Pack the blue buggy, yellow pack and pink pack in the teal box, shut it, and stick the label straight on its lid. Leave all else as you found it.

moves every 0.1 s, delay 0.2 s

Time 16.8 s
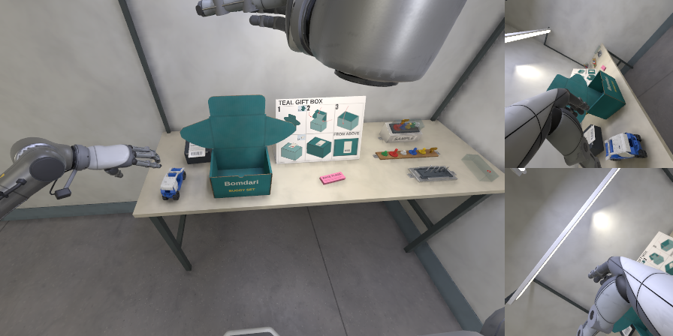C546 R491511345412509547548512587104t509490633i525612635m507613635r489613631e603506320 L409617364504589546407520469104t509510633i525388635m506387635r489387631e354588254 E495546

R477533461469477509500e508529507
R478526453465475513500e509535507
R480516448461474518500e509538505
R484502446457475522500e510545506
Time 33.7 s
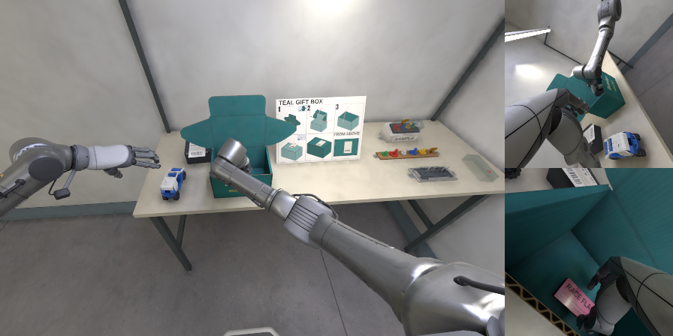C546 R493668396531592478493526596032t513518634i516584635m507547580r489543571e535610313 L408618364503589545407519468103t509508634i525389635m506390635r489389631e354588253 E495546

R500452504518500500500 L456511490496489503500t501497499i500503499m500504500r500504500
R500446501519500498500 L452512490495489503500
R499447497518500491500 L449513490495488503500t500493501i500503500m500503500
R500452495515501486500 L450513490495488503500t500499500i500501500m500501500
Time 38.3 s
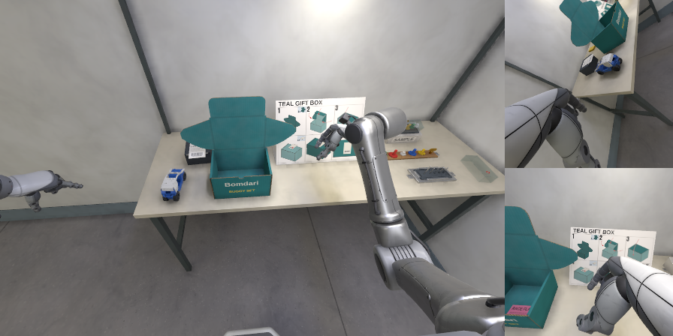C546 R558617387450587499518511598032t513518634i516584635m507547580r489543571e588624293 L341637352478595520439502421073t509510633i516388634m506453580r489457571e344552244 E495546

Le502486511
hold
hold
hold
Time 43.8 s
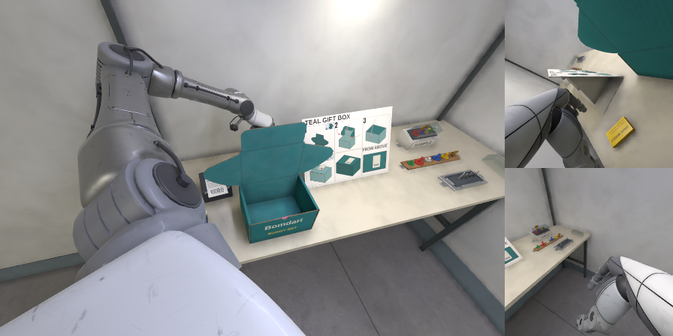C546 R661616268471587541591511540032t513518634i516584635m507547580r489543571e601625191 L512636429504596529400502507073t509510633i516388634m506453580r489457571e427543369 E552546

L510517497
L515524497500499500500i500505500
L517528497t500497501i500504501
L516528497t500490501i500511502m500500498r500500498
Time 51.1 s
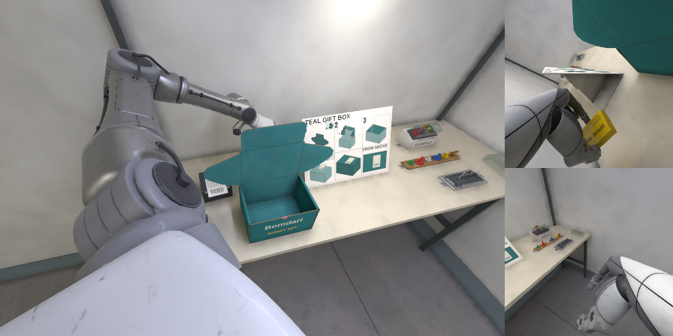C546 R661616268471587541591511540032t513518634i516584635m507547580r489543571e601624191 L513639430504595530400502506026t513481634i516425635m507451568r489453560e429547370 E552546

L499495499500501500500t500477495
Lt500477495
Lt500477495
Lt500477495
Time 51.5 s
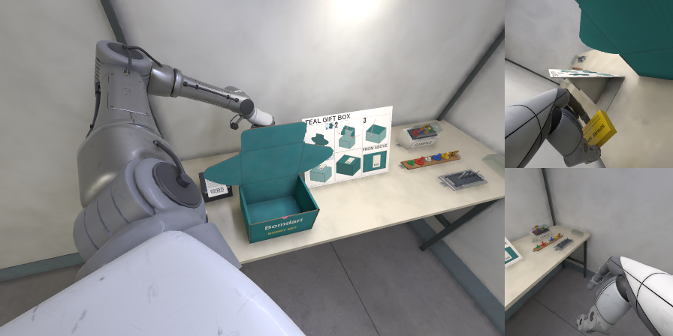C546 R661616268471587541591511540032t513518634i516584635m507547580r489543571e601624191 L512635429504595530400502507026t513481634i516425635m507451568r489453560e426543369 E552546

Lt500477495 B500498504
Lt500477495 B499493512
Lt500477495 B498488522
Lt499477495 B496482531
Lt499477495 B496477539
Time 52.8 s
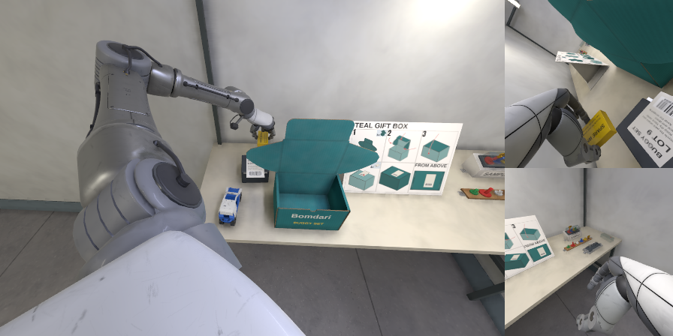C546 R661616268471587541591511540032t513518634i516584635m507547580r489543571e601624190 L512635429504596529400502507026t513481634i516425635m507451568r489453560e427543368 E552546

Lt499477495 B494450588
Lt499477495 B494450588
Lt499477495 B494451587
Lt499477495 B494452585
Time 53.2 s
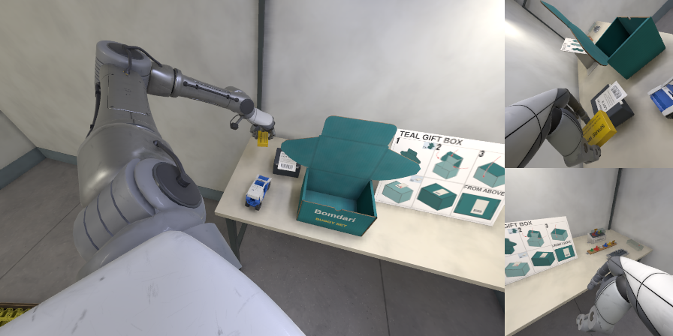C546 R661616268471587541591511540032t513518634i516584635m507547580r489543571e601624191 L512635429504595529400502507026t513481634i516425635m507451568r489453560e427543369 E552546

Lt499477495 B494453582
Lt498477495 B494455579
Lt498477495 B494458574
Lt498477495 B494462568
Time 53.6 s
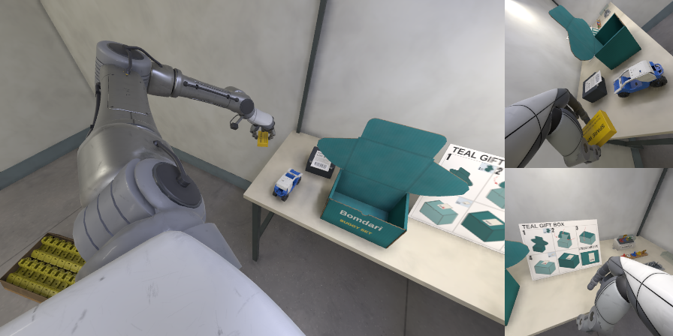C546 R661616268471587541591511540032t513518634i516584635m507547580r489543571e601624191 L512635429504595529400502507026t513481634i516425635m507451568r489453560e427543369 E552546

L500499499t498477495 B495465562
Lt498477495 B496469555
Lt498477495 B496473547
Lt498477495 B496479539
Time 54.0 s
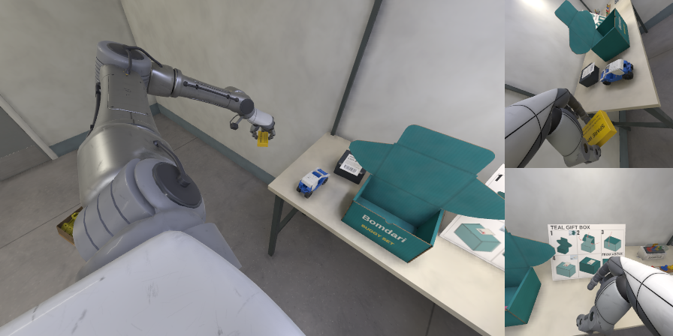C546 R661616269471587541591511540032t513518634i516584635m507547580r489543571e601624191 L512635430504595529400502507026t513481634i516425635m507451568r489453560e427543369 E552546

Lt498477495 B497484529
Lt498477495 B498489520
Lt498477495 B499494511
Lt498477495
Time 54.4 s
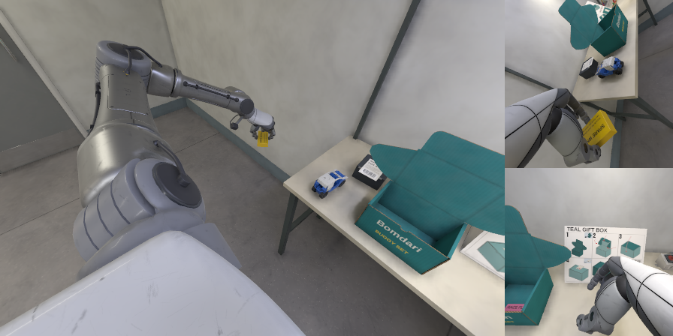C546 R661616269471587541591511540032t513518634i516584635m507547580r489543571e601624191 L512634430504595530400502507026t513481634i516425635m507451568r489453560e426543369 E552546

Lt498477495
Lt498477495
Lt498477495
Lt497477495
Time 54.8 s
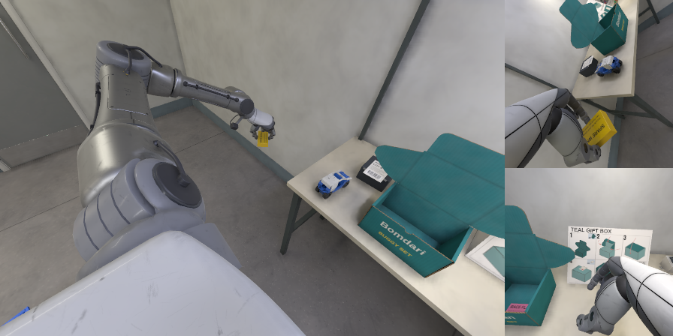C546 R661616268471587541591511540032t513518634i516584635m507547580r489543571e601624191 L512635429504595529400502507026t513481634i516425635m507451568r489453560e426543369 E552546

Lt497477495
Lt497477495
Lt497477495
Lt497477495
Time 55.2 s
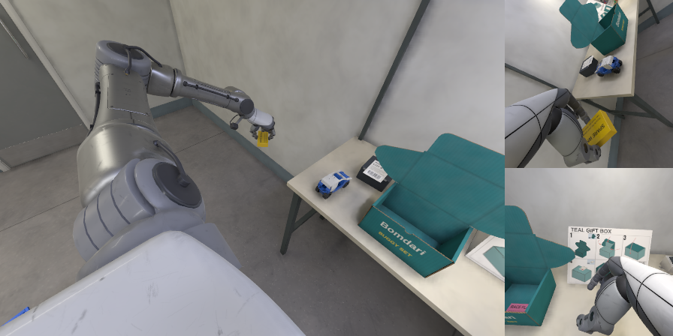C546 R661616268471587541591511540032t513518634i516584635m507547580r489543571e601624191 L512635429504595529400502507026t513481634i516425635m507451568r489453560e426543369 E552546

Lt497477495
Lt497477495 E498500
Lt497477495 E480500
Lt497477495 E451500
Lt497477495 E415500
Lt497477495 E386500
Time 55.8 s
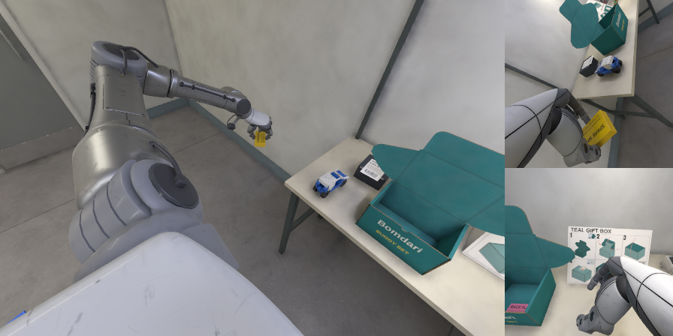C546 R660616274470587540590511543032t513518634i516584635m507547580r489543571e602624194 L505635430503595530400502504026t513481634i516425635m507451568r489453560e422543366 E550546

Lt497477495 E370500
Lt497477495 E372500
Lt497477495 E390500
Lt497477495 E424500
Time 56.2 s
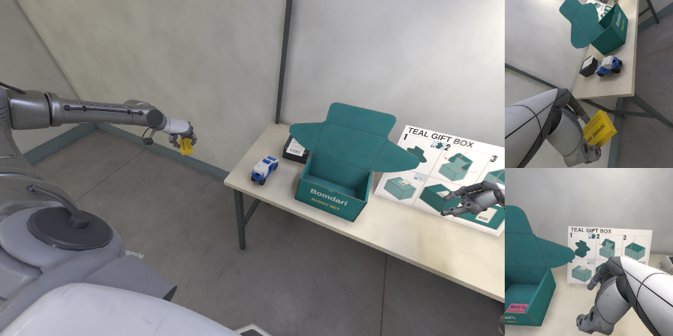C546 R625616340456587523562511577032t513518634i516584635m507547580r489543571e608624243 L418635413490595528409502460026t513481634i516425635m507451568r489453560e371543319 E524546

Lt496477495
Lt496477495
Lt496477495
Lt496477495
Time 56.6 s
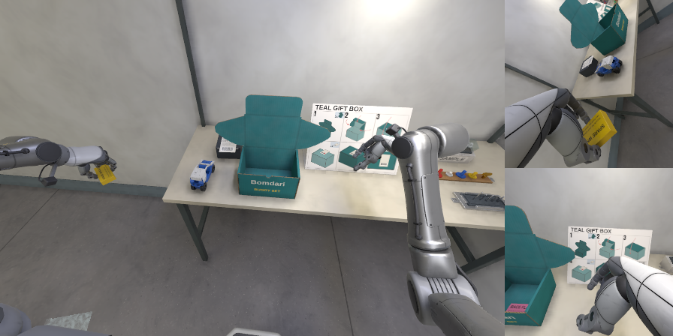C546 R584616374451587508534511593032t513518634i516584635m507547580r489543571e599624277 L365635378482595523426502433026t513481634i516425635m507451568r489453560e350543274 E506546

Lt496477495
Lt496477494i504523493
Lt496477494
L505498499t496477495
L512498500500499500500t496477495
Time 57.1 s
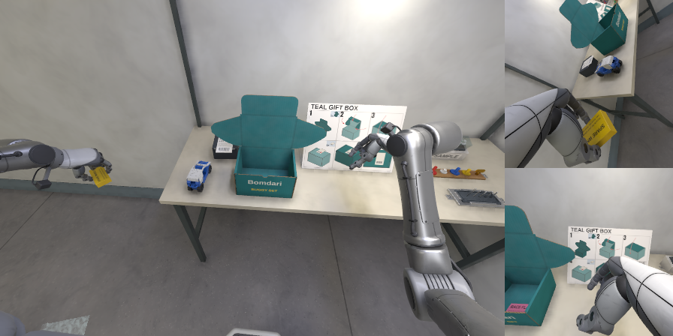C546 R583616375451587507533511594032t513518634i516584635m507547580r489543571e598624278 L363635376481595523427502432026t513481634i517425635m507451568r489453560e349543273 E505546

L524498503500498500500t496477495i502522494
L538497505501497500500t496477495
L549497506501496500500t496477495
L556496506502495499500t496477495i502522493
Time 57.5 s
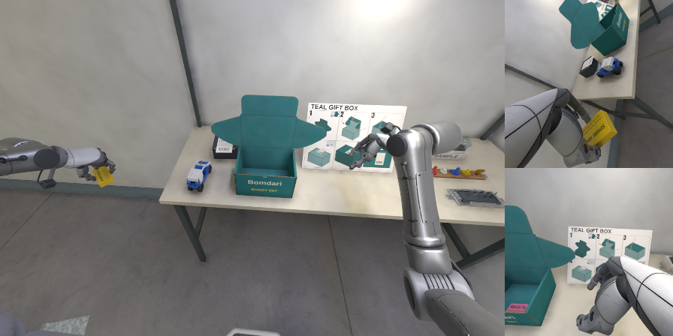C546 R583616375451587507533511594032t513518634i516584635m507547580r489543571e598624278 L368634377481596522428502431026t513481634i518425635m507451568r489453560e350543273 E505546

L557495506502495499500t496477495
L556495506502494499500t496477495
L557495507502494499500t496477495
L557495507502494499500t497477495
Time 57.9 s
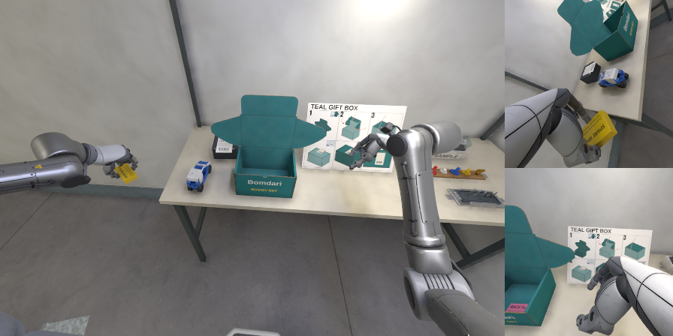C546 R583616375451587507533511594032t513518634i516584635m507547580r489543571e598624278 L388633380480595522432503426026t513481634i518425635m507451568r489453560e350550276 E505546

L557495507501493500500t497477495
L557494507501493500500t497477495
L557494506501493500500t497477495
L557494506502493499500t497477495
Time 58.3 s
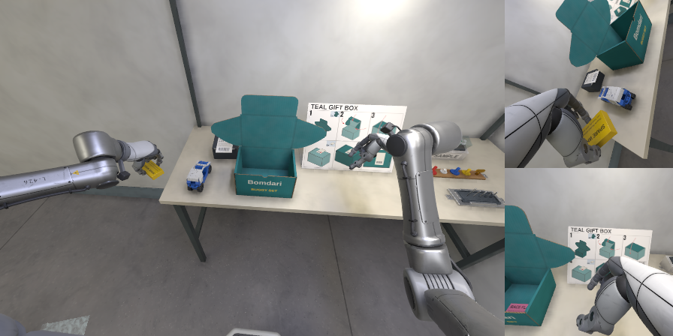C546 R583616375451587507533511594032t513518634i516584635m507547580r489543571e598624278 L411632383479595522440505420026t513481634i518426635m507451568r489453560e354564283 E505546

L556495506502493499500t497477495
L556495506502493500500t497477495e536527536
L557494507501493500500t497477495
L557494507501493500500t497477495
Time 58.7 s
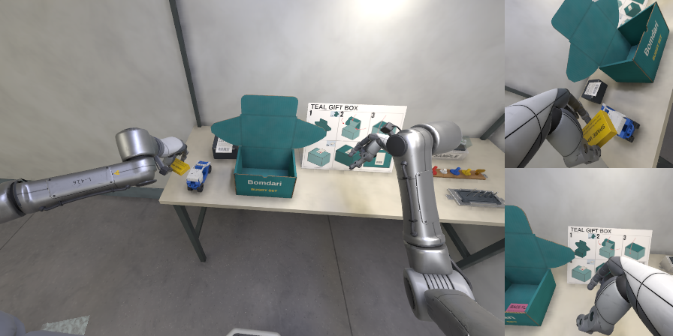C546 R583616375451587507533511594032t513518634i516584635m507547580r489543571e598624278 L434630386478595521448507415026t513481634i518426635m507451568r489453560e365578295 E505546

L557495506501492500500t497477495
L556496506502492500500t497477495
L556495506502492499500t498477495e553515531
L555495507502492499500t498477495e555510530
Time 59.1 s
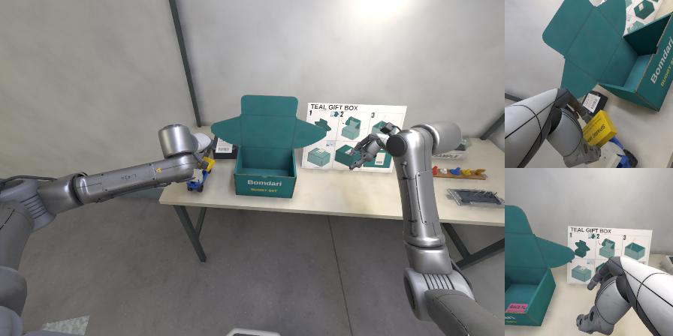C546 R583616375451587507533511594032t513518634i516584635m507547580r489543571e598624278 L457628389476595520458508410026t513481634i518426635m507451568r489453560e382587310 E505546

L556496507502492500500t498477495e558509527
L556498507501492500500t498477495e560507524
L556498507502491499500t498477495
L555499508502490499500t498477495
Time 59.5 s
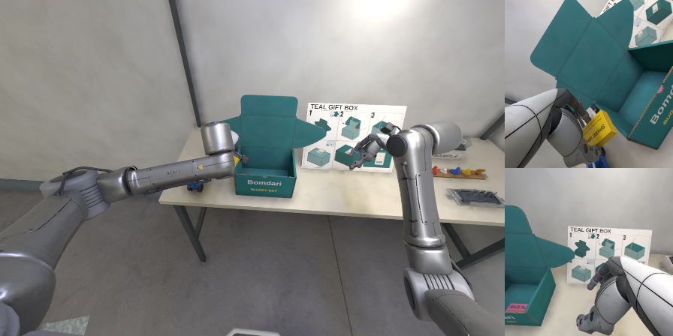C546 R582616375451587507533511594032t513518634i516584635m507547580r489543571e598624278 L479627392474595519469510406026t513481634i518426635m507451568r489453560e404592321 E505546

L553502508502490499500t498477495
L549506508502490499500t498477495
L537509507502492499500t498477495e548498504
L522510506502494500500t498477495
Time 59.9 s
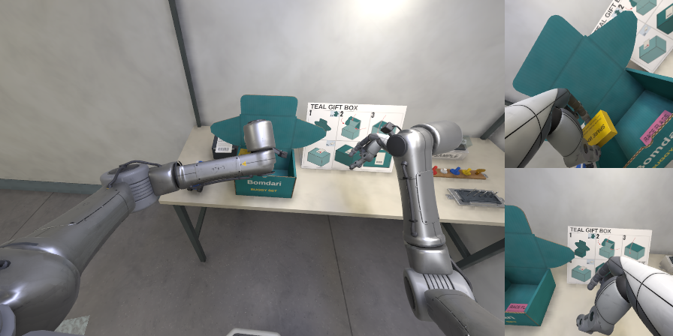C546 R582616375451587507533511594032t513518634i516584635m507547580r489543571e597624278 L502627395473595516482512402026t513481634i518426635m507451568r489453560e429594328 E505546

L507508504502496500500t499476495
L500504501t499476495
Lt499477495
Lt499477495
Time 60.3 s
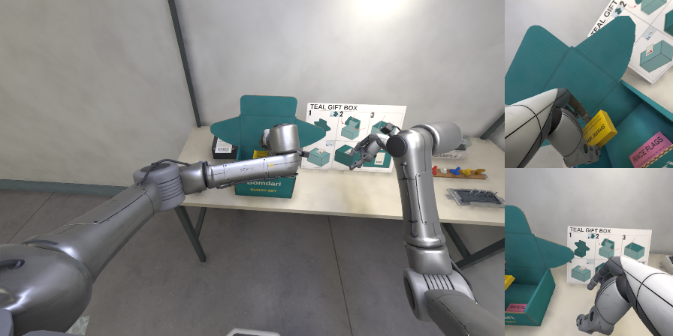C546 R582616375450587507533511594032t513518634i516584635m507547580r489543571e597625278 L513631398471594515492513401026t513481634i518426635m507451568r489453560e443594329 E505546

Lt499476495
Lt499476495
Lt499476495
L497499499t499477495
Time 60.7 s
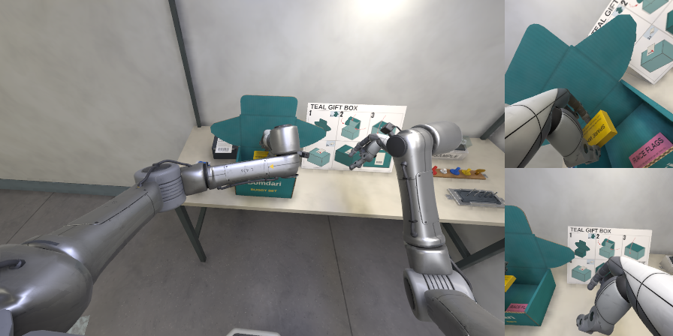C546 R582616375450587507533511594032t513518634i516584635m507547580r489543571e597625278 L513631398471594516492514401026t513481634i518426635m507451568r489453560e444594329 E505546

L496499499t499477495
Lt500476495
Lt500476495
Lt500476495
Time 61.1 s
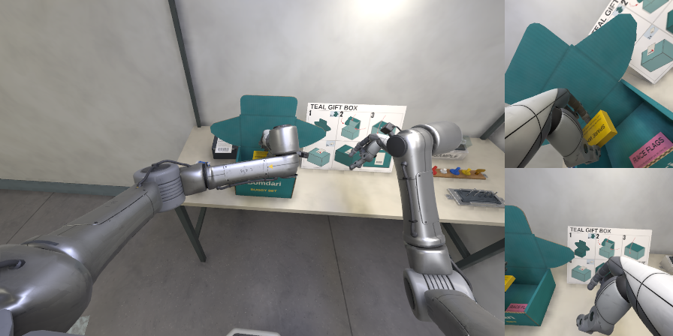C546 R582616375450587507533511594032t513518634i516584635m507547580r489543571e597624278 L512631398471594516492514401026t513481634i518426635m507451568r489453560e443595328 E505546

L500500499t500476495
L500504500499500500500t500476495
L499510502498500500500t500476495
L500520504495500499500t500476495
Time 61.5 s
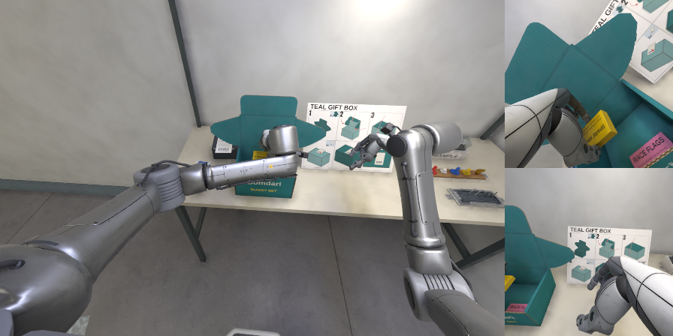C546 R582616375450587507533511594032t513518634i516584635m507547580r489543571e597624278 L512632398471594516492514401026t513481634i518426635m507451568r489453560e443595328 E505546

L501530505492500499500t500476495
L501537504489500500500t500476495
L500538502488500501500t501476495
L499535499487500501500t501476495e519499499
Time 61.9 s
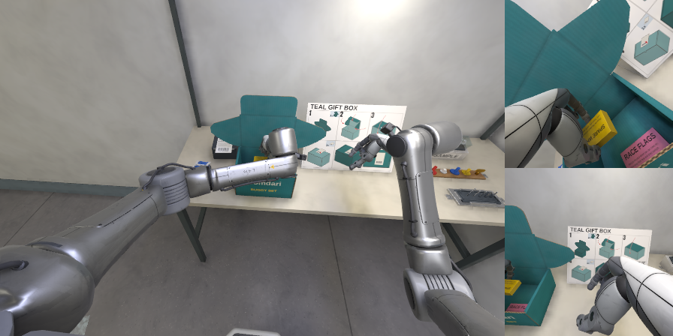C546 R582616375450587507533511594032t513518634i516584635m507547580r489543571e597624278 L513642400471596507492505400026t513481634i518426635m507451568r489453560e446596327 E505546

L498531496486500500500t501476495
L498527494487500500500t501476495i501521493
L498525492488500500500t501476495
L499520492491501500500t501476495
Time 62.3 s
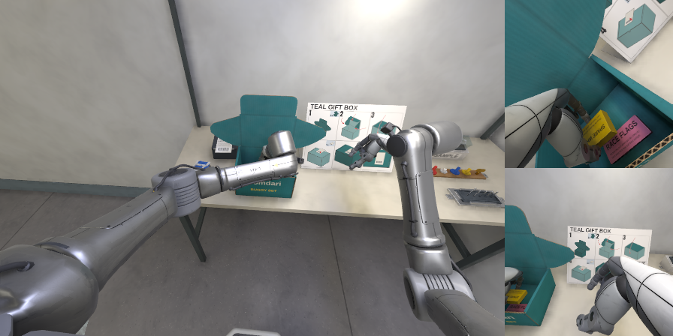C546 R582616375450587507533511594032t513518634i516584635m507547580r489543571e597624278 L513656399470595488493485401026t513481634i518426635m507451568r489453560e453596326 E505546

L499516493494500500500t501476495
L499511495497500500500t501476495
L498507496498500500500t501476495
L498503497t501476495
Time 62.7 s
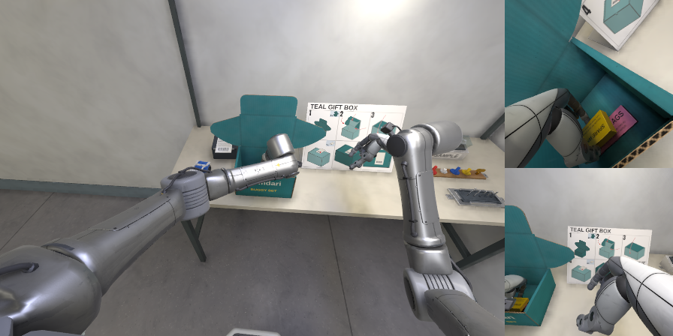C546 R582616375450587507533511594032t513518634i516584635m507547580r489543571e597624278 L513664396469592477493474404026t513481634i516425635m507451568r489453560e459597325 E505546

Lt501476495
L499499498t501476495
Lt501476495
Lt501476495
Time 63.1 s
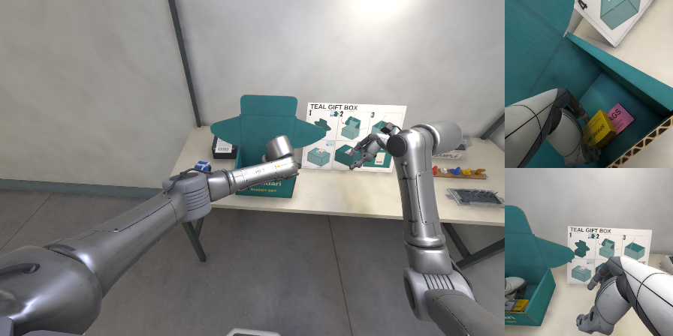C546 R582616375450587507533511594032t513518634i516584635m507547580r489543571e597624278 L513666395469592476493472404026t513481634i516425635m507451568r489453560e460598324 E505546

Lt501476495
Lt500487498i501512497
Lt500499500i500501500
Lt500501500i500499500
hold
Lt500500499
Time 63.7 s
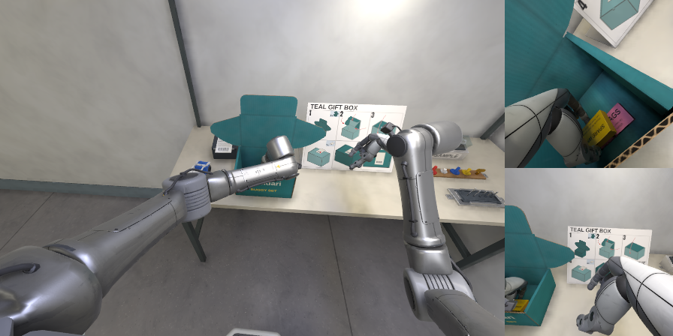C546 R582616375450587507533511594032t513518634i516584635m507547580r489543571e597624278 L513666395469592476493472404028t513482634i516424635m507451568r489453560e459598324 E505546

Lt500501500i501500500
Lt499504500i500496500
Lt499506500i500489500m500501505r500502505
Lt500503500i500491500m500501506r500503507
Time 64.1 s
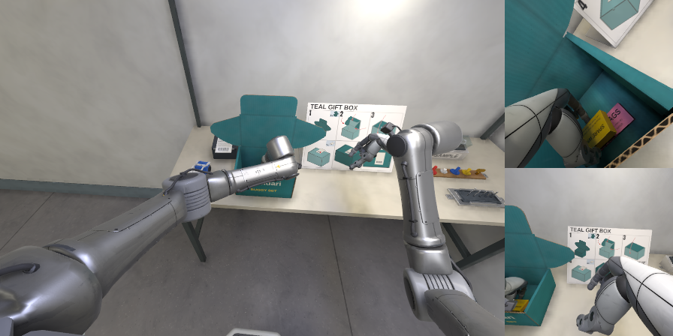C546 R582616375450587507533511594032t513518634i516584635m507547580r489543571e597624278 L513666395469592476493472404031t513484634i517423635m507451568r489453560e459598324 E505546

Lt500499500m500500506r500503507
Lm500500506r500501505
Lm500500506r500500504
Lt500499500m500501504
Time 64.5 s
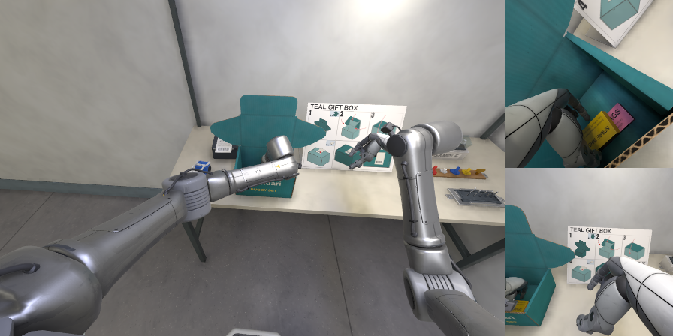C546 R582616375450587507533511594032t513518634i516584635m507547580r489543571e597624278 L513666395469592476493472404038t512487634i517413635m507452575r489456568e459598324 E505546

hold
Lm500500501
L499496500t499504500i499496500
L499491502502500500500t499507500i500492500
L499481505506500499500t498510500i500490500
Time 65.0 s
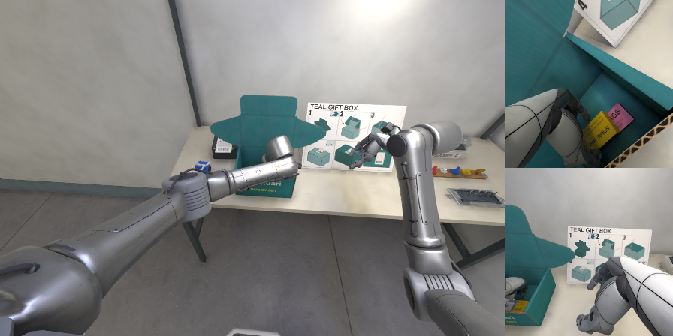C546 R582616375450587507533511594032t513518634i516584635m507547580r489543571e597624278 L513666395469592476493472404037t513486634i517413635m507453580r489456571e459598324 E505546

L499469507512500499500t498511500i500489500
L499459507517500499500t498511500i500490500
L499451503520500498500t498510500i500491500e475496506
L499449499520500498500t498510499i500490499e476494506
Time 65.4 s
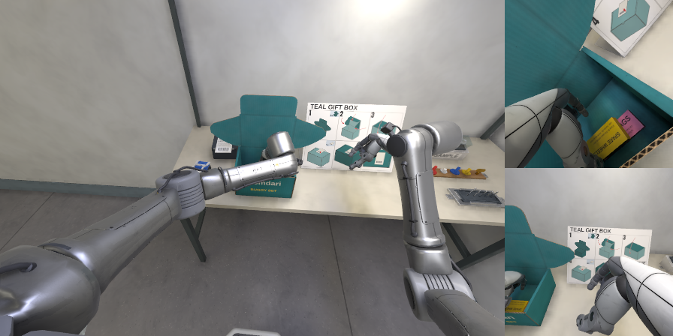C546 R582616375450586507533511594032t513518634i516584635m507547580r489543571e597624278 L513657398470594487492484402056t511498634i516399635m507453580r489456571e456597325 E505546

L498453496516500499500e482493506
L498463494509503500500
L498474496501509502500
L496483497495516504500
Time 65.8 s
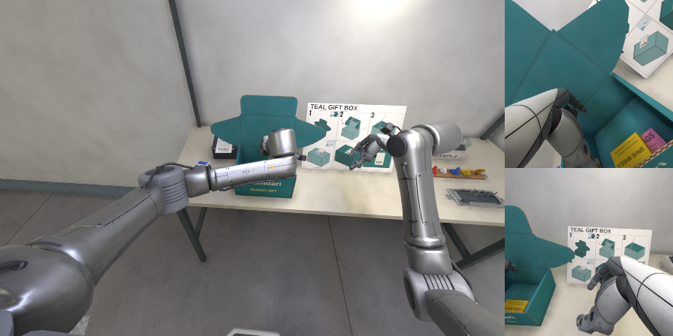C546 R582616375450586507533511594032t513518634i516584635m507547580r489543571e597624278 L513638399472596511492509401073t509510633i516388634m507453580r489456571e445596328 E505546

L491486496492523506500
L485487494490527507500
L479487493490529508500e466478508
L474489493490530508500
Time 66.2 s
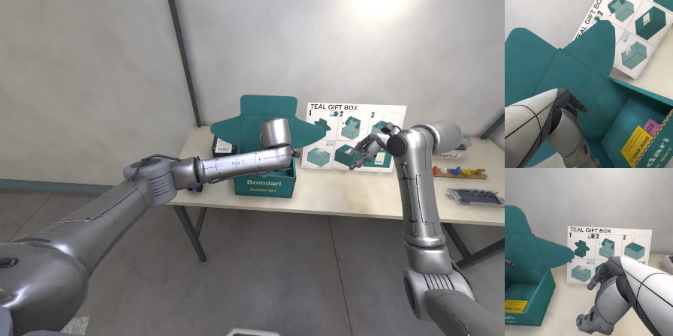C546 R582616375450586507533511594032t513518634i516584635m507547580r489543571e597624278 L511631398469594512467501406074t509510633i516388634m507453580r489456571e438592330 E505546

L468491493491531508500
L462494492491531507500
L456495491492530506500
L451497490492530505500
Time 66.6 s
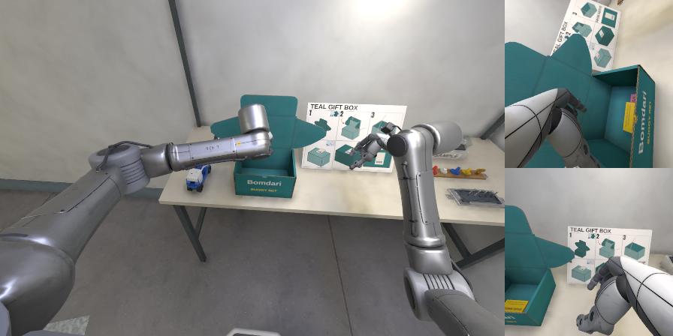C546 R582616375450586507533511594032t513518634i516584635m507547580r489543571e597624278 L500627395463592515431484429074t509510633i516388634m507453580r489456571e423583332 E505546

L446499490493529504500
L442502490494528503500
L441504490495526501500
L442506491496523499500
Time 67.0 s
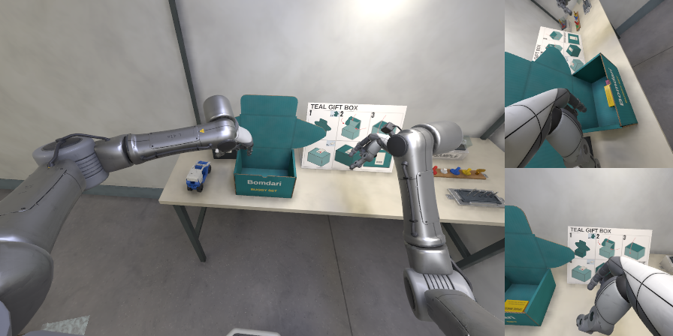C546 R582616375450586507533511594032t513518634i516584635m507547580r489543571e597624278 L480627392464591522410473465074t509510633i516388634m507453580r489456571e403575329 E505546

L442508491497521496500
L442511492499520494500
L442514493503519491500
L447518494506517488500
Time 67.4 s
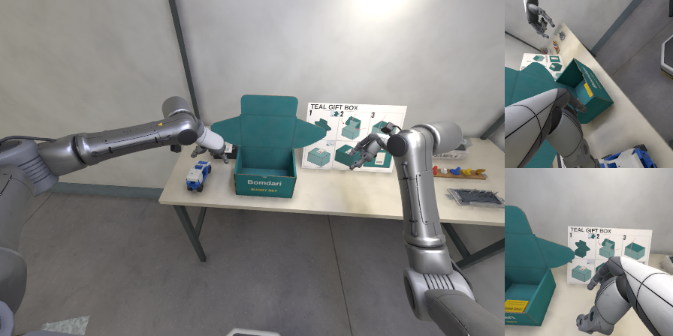C546 R583616375450587507533511594032t513518634i516584635m507547580r489543571e598624278 L458630389475592529403475497074t509510633i516388634m507453580r489456571e384570319 E505546

L457521496509514485500
L472520498509509485500
L486517500508505488500e492514484
L494510501506502492500e497509492
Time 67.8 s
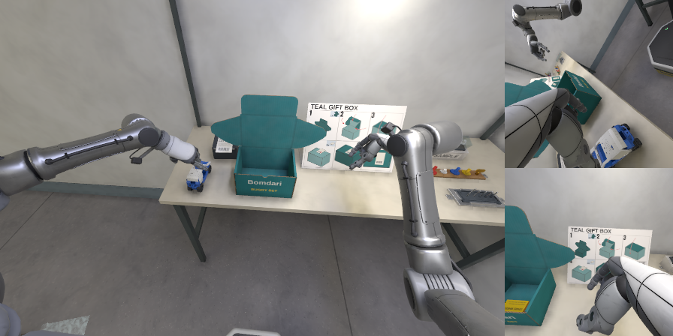C546 R583616375450587507533511594032t513518634i516584635m507547580r489543571e598624278 L440637388500591541402492518074t509510633i516388634m507453580r489456571e369570305 E505546

L499504500
hold
hold
hold
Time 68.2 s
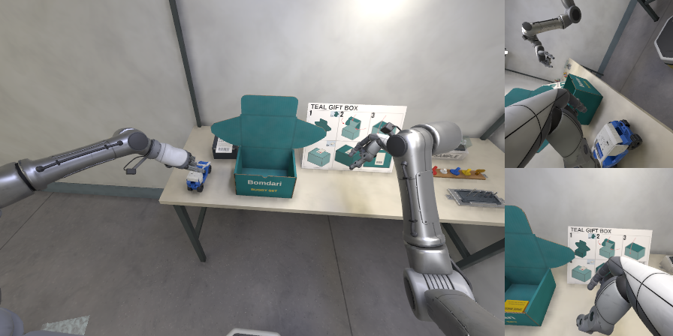C546 R583616375450587507533511594032t513518634i516584635m507547580r489543571e598624278 L438641389510588547402500520074t509510633i516388634m507453580r489456571e366574299 E505546

hold
hold
L502499499
hold
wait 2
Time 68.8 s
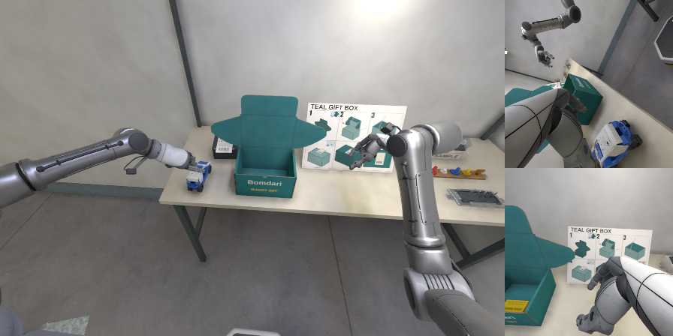C546 R583616375451587507533511594032t513518634i516584635m507547580r489543571e598624278 L438641389510588547402500520074t509510633i516388634m507453580r489456571e366574300 E505546

Li501500500
Li503500500m499500510
Li506500500m498490532
Li507499500m499460549
Li506499500m500445541
Lm502449518
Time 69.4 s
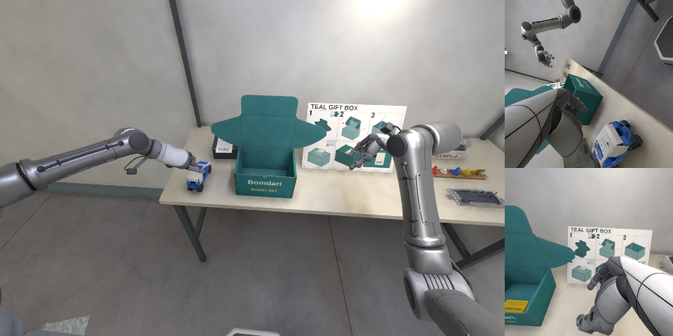C546 R583616375451587507533511594032t513518634i516584635m507547580r489543571e598624278 L438641389510588547402500520074t509510633i520388634m506452595r489456571e366574300 E505546

Lm501474502
Lm501488499
hold
hold
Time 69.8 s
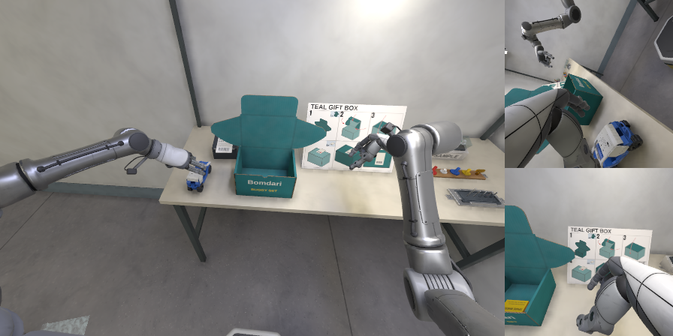C546 R583616375451587507533511594032t513518634i516584635m507547580r489543571e598624278 L438641389510588547402500520104t509510633i525387634m506392635r489456571e366574300 E505546

hold
Ri500502500
Rt499494501i502509501m499501512r500499505
Rt497484502i504515502m498509534r499502528
Rt496478500i507522500m499540549r499524552
Rt497480498i507519498m500556539r500562550
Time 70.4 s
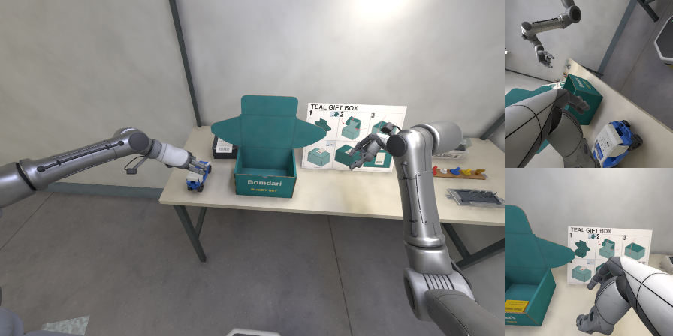C546 R583616375451587507533511594035t513516634i517587636m506547584r489543573e598624278 L438641389510588547402500520104t509510633i526387634m507387635r489456571e366574300 E505546

Rm502545517r501560528
Rm502524502r501541505
Rm501513500r500517499
Rm500508500
